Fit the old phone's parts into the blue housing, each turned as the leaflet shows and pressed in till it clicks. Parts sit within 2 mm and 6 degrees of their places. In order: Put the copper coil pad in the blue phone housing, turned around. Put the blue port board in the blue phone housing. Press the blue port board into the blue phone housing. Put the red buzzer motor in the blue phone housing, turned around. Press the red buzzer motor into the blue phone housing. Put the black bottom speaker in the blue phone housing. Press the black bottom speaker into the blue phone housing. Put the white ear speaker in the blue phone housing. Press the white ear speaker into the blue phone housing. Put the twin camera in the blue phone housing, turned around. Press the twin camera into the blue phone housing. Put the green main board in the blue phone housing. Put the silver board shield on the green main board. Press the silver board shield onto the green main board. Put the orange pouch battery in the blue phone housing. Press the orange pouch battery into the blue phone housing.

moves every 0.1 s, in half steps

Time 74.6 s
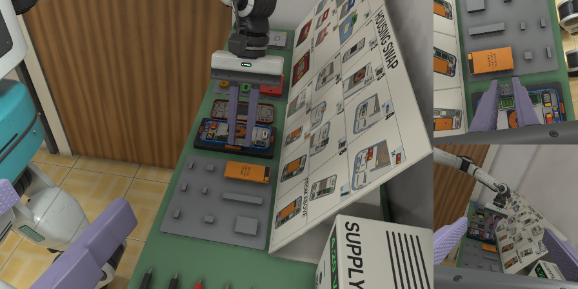C542 R470559295544507589587471460128e386606240 L515625386493594467402500521021e470557464

L514516542
L506518520
L503514507
hold
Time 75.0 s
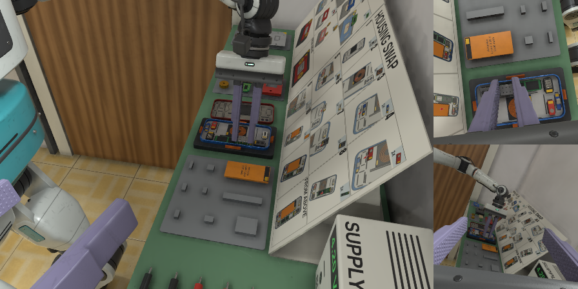C542 R470559295544507589587471460128e386606240 L516628390493594467402500521021e469558466

hold
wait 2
L498502499
L498504499
L500506500
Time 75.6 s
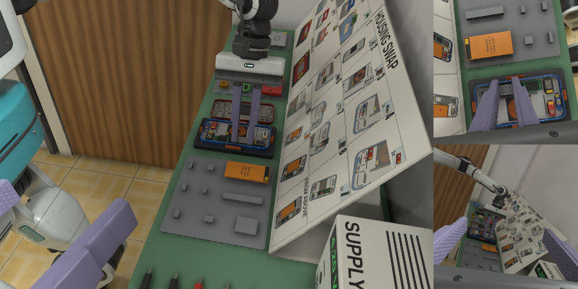C542 R470559295544507589587471460128e386606240 L516629390493594467402500521021e469559466

L500506500500500500515
L500504500500500500504
L500500500
L500494500
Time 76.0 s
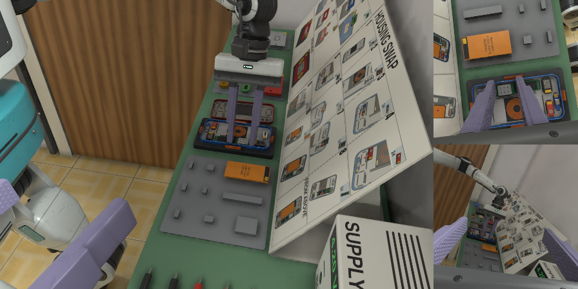C542 R470559295544507589587471460128e386606240 L516629390493594468402500521025e469559466

L503488499
L487492499
L476498502
L482504503
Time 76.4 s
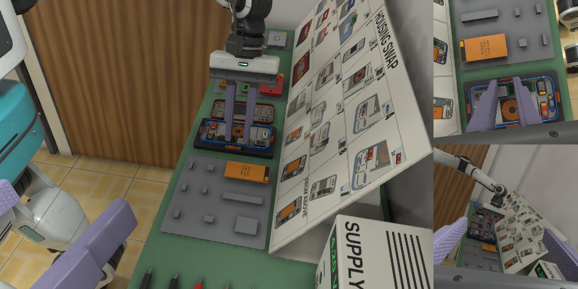C542 R470559295544507589587471460128e386606240 L513628390493594468402500521025e468558467

L493506500
L498512499
L500514500
hold
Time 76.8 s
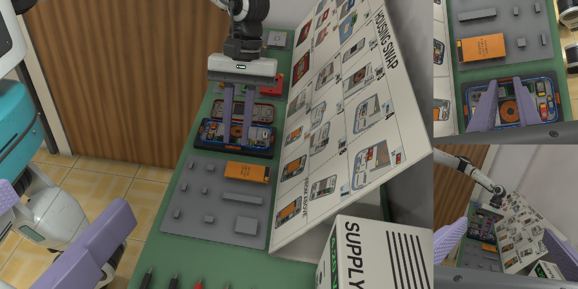C542 R470559295544507589587471460128e386606240 L512630390494594467402501521025e467559468

L499508502
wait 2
L499494502
L500480496502500501540
L507466474500500500540
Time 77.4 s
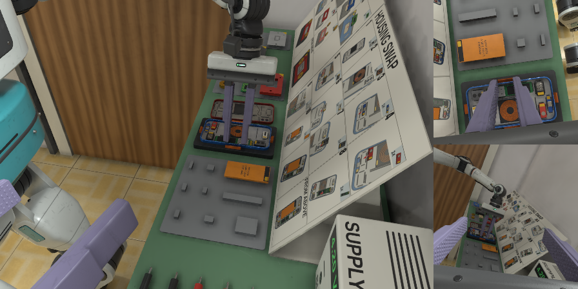C542 R470559295544507589587471460128e386606240 L512628390493594468402500521025e467558468

L511462451500500500540e527480463
L516472432502500501540e534480448
L517486422500500500540e539490437
L516502428500500500540e531498442
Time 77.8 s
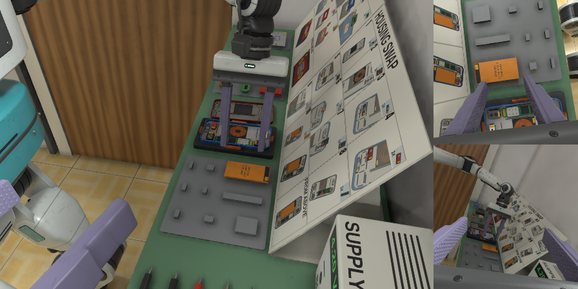C542 R470560295544507589587471460128e386606240 L515622376493595468402500521068e474555457

Re500498500 L513510445500500500529
L507518469e514510473
L502520489e505516491
L500518500e498508503
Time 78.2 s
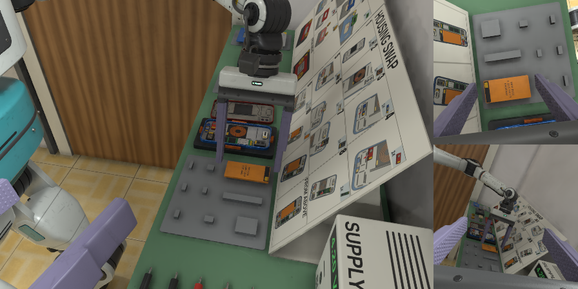C542 R470559295544507589587471460128e385606241 L517625368492595468402499521097e478556450

Le498500503
hold
hold
L500510500
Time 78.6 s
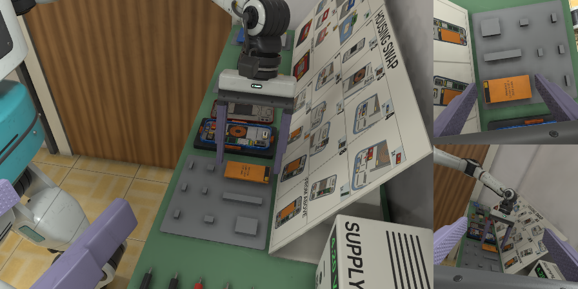C542 R470559295544507589587471460128e386606240 L517626368493594468402500521097e478556450

L498518499
L497520501
L499516502
L500510500
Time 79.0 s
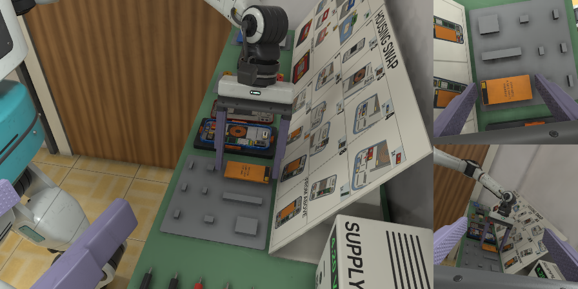C542 R470559295544507589587471460128e386606240 L517630368493595468402500521097e478558450

L500506500
hold
hold
L500500500500500500485
hold
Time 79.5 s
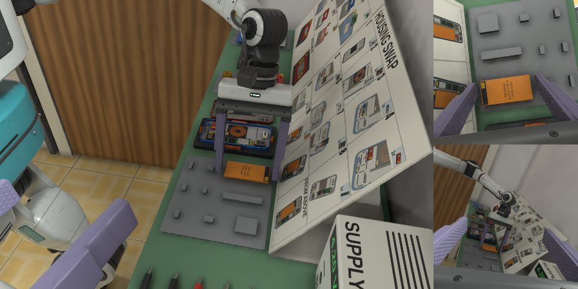C542 R470559295544507589587471460128e386606240 L517631368493595468402500521097e478558450

hold
hold
hold
hold
L500486504
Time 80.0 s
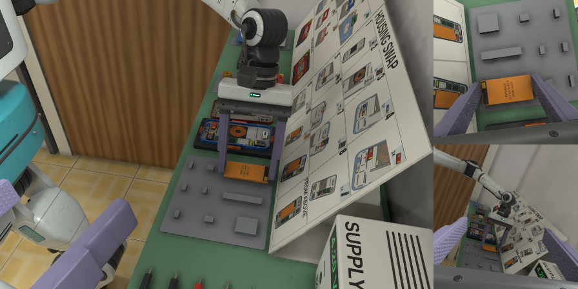C542 R470559295544507589587471460128e386606240 L517631368493595468402500521085e478558450

L500472516
L496470545
L492476575
L490484593
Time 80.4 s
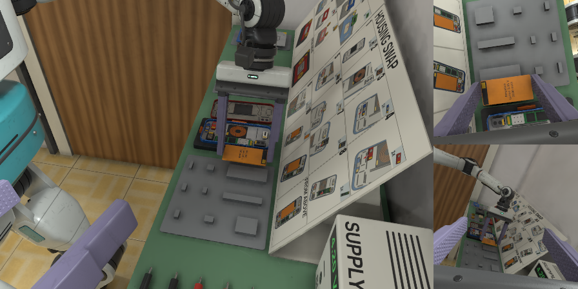C542 R470559294544507589587471460128e386606240 L516626375493595468402500521085e474556458

L489494594500498500500
L489504587
L492512575
L495518546
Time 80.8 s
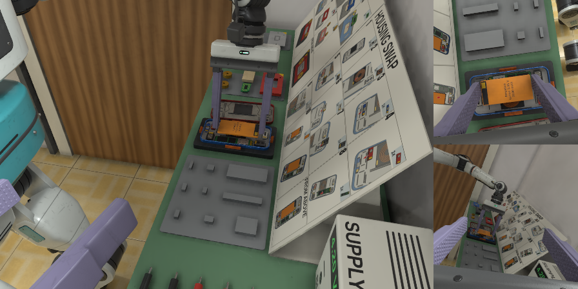C542 R470559295544507589587471460128e386606240 L514625397494594468402500520085e465558471

L496520521
L499514506
hold
hold
hold
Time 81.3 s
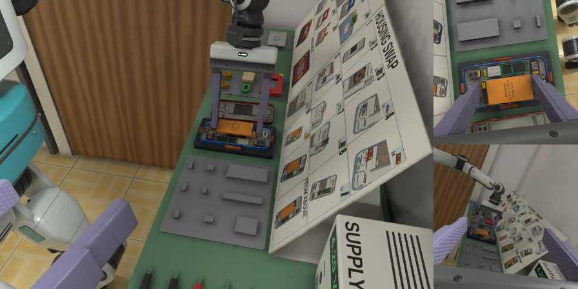C542 R470559295544507589587471460128e386606240 L513628399493595468402500520085e463559472

L500502500
L500504500
L500506500
L501504498500500500504
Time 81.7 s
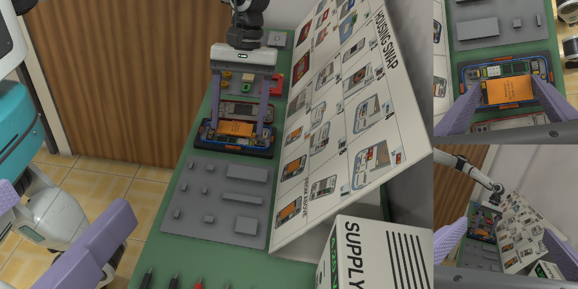C542 R470559295544507589587471460128e386606240 L513629399493595468402500520085e464559472

hold
L500500500
L500496500
L504490500
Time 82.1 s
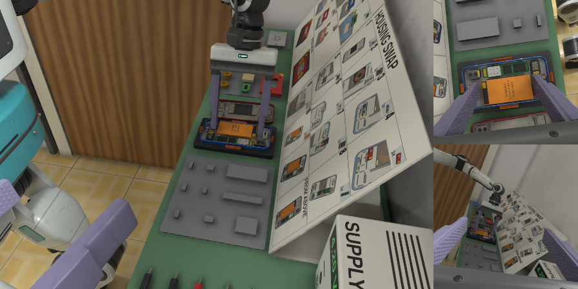C542 R470559295544507589587471460128e386606240 L514629399493595468402500520089e464559472

L525492494e511490486
L545498488
L551500486
L542500488
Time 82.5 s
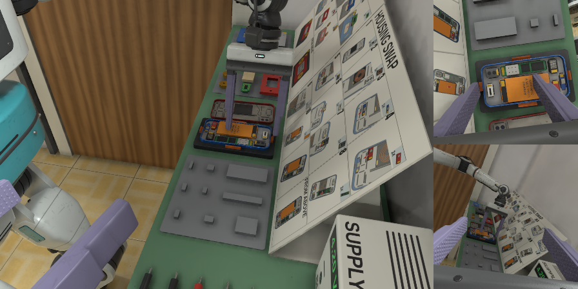C542 R470559295544507589587471460128e386606240 L522628397493594468402499520089e468558466

L525504494
L511508497
L504512500
L503512499
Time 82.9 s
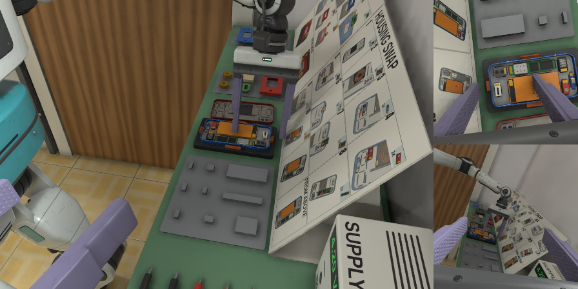C542 R470559295544507589587471460128e386606240 L525629396493594468402500520090e470559464

L500508500
L500508500
hold
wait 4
L500492500
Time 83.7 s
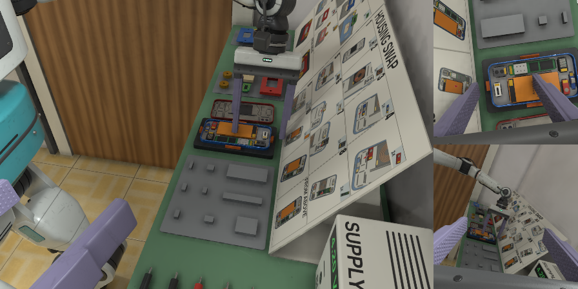C542 R470559295544507589587471460128e386606240 L525629396492595468402499520089e471559463

L500472500
L501442503
L496420507
L493412515
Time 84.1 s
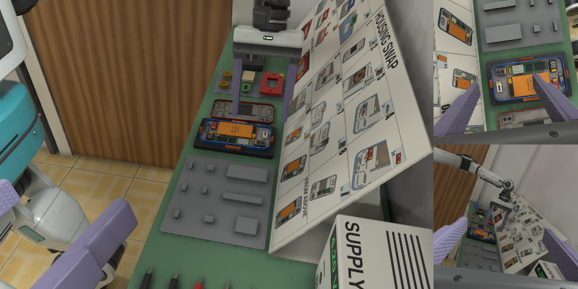C542 R470559295544507589587471460128e386606240 L524616397494595468402500520089e470555465

L488412523
L481430535
L478454540
L482486533
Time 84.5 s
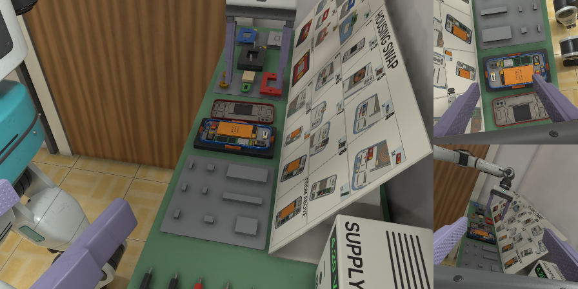C542 R470559295544507589587471460128e386606240 L520603405494595468402500520089e465551470

L487506520e485496517
L495510509
hold
hold
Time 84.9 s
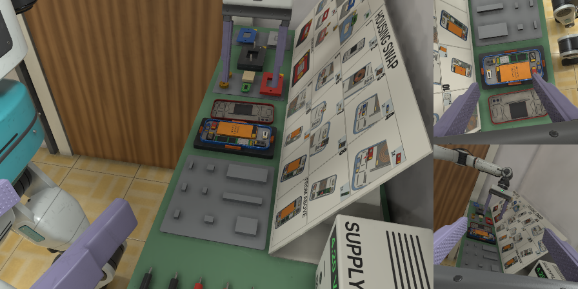C542 R470559295544507589587471460128e386606240 L519604407494595468402500520089e463550472

hold
hold
hold
hold
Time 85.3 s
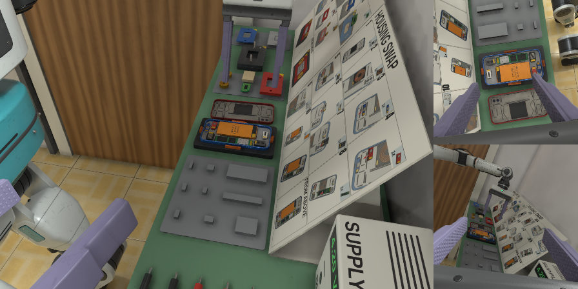C542 R470559295544507589587471460128e386606240 L519604407493595468402500520089e463550472

hold
hold
hold
hold
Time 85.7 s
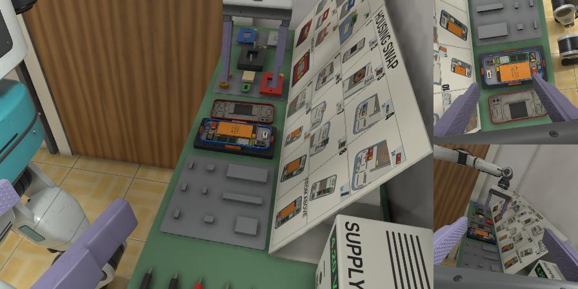C542 R470559295544507589587471460128e386606240 L519604407493595468402500520089e463550472

done
